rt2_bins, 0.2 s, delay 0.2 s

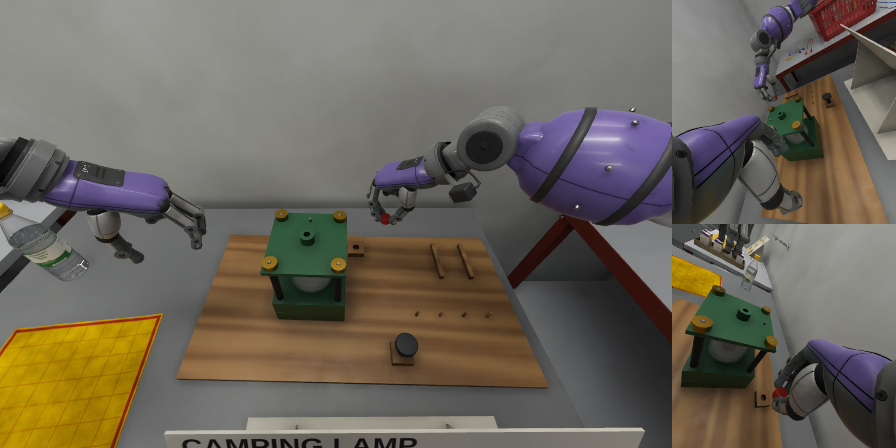R 538 -98 922, 2 4 -100, 53 85 4, 11, tips 15 33 124, 24 59 125, 6 60 125, -10 42 56. L 405 241 993, 0 0 -100, -42 91 0, 61, tips 15 -9 124, 24 -84 125, 7 -85 125, -10 -40 66. Base. Head 0 47. Camera 174 0 1287, 68 0 -73, 0 -100 0

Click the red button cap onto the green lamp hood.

0 124 164 147 128 128 141 254 128 128 128 128 128 128 128 128 128 128 128 128 128 128 128 128 128 128 94 128 128 128 128 128 128 128 128 128 128 128 128 128 128 128 128 128
